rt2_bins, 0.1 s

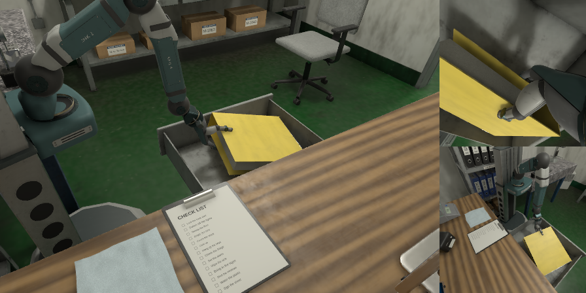R 532 -255 110, 82 -50 -27, -18 22 -96, 68, tips 15 9 125, 21 91 125, 4 93 125. Camera -123 -858 826, 54 53 -65, 71 -71 2

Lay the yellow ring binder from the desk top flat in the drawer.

0 128 128 121 126 123 128 115 128 128 128 128 128 128 128 128 128
